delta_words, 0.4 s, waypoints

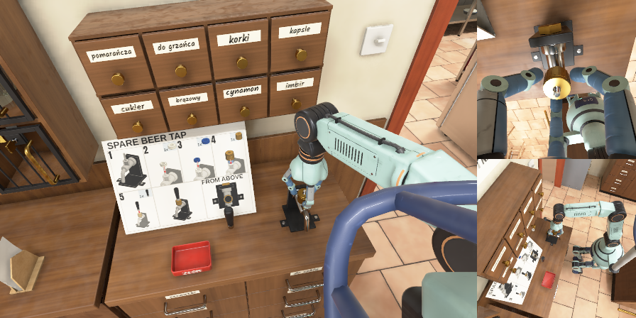R 145 612 477, -1 100 0, 87 1 -49, 41, tips 0 -28 146, 25 14 147, -25 14 146. Base. Camera 746, -4 69 72, 100 6 0

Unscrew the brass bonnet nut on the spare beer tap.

R right 0 ccw 2 close 12t500508500i496498500m506497500
